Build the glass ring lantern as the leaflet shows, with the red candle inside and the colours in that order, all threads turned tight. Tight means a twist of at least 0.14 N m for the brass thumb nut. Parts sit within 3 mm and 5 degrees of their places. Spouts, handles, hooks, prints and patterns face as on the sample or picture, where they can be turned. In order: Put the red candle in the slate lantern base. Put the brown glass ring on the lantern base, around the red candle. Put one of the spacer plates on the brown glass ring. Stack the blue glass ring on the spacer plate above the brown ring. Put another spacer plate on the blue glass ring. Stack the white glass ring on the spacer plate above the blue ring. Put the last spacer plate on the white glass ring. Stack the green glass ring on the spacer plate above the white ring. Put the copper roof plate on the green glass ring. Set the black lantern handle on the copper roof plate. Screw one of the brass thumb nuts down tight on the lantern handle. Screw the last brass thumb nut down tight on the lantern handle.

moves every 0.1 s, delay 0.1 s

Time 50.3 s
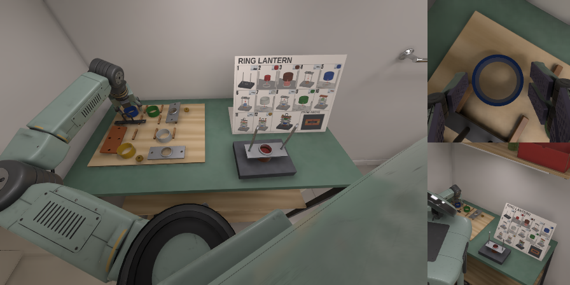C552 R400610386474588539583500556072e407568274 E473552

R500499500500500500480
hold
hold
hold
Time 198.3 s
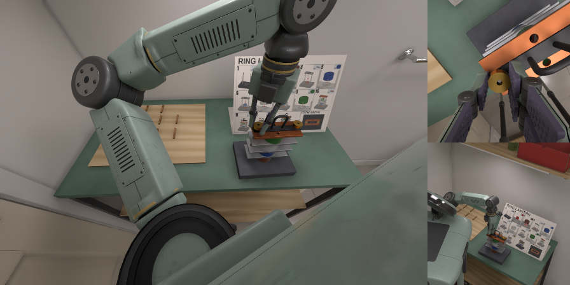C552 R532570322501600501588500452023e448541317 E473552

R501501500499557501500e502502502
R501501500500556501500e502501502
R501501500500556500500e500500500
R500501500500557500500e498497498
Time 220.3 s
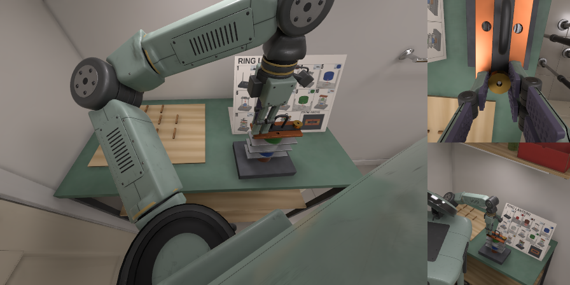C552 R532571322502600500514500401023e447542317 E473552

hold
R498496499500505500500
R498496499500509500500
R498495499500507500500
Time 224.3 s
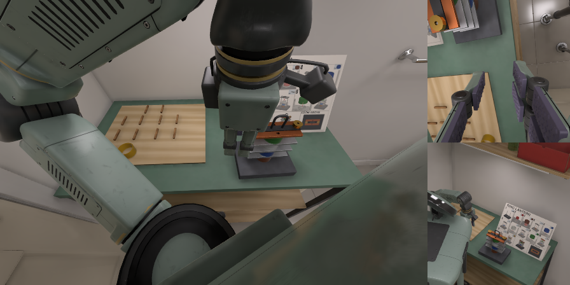C552 R512552293507598519488520403033e430534295 E473552

hold
R499500500
hold
hold
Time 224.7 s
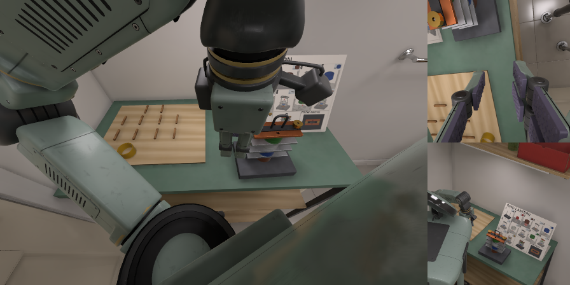C552 R511551292507598520488521403033e428535294 E473552

hold
hold
hold
hold
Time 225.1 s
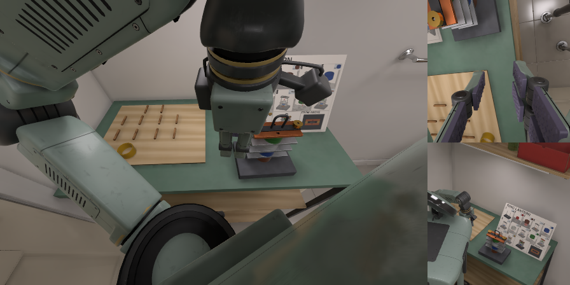C552 R511551292507598520488520403033e428535294 E473552

hold
hold
hold
hold
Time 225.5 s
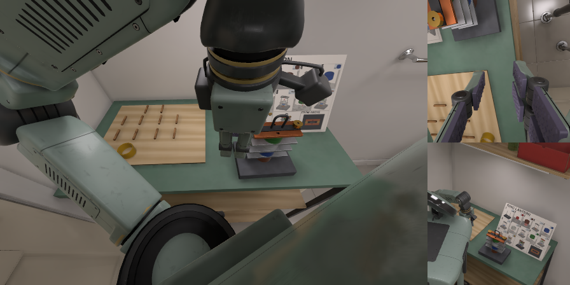C552 R511551292507598520488520403033e428535294 E473552

hold
hold
hold
hold
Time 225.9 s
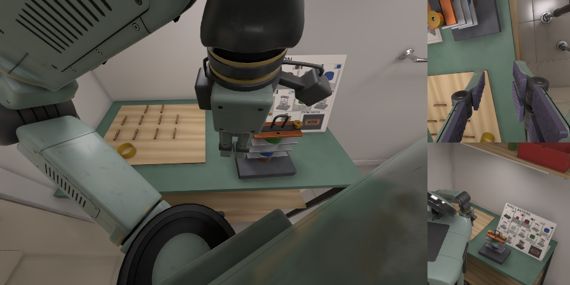C552 R511551292507598520488520403033e428535294 E473552

done
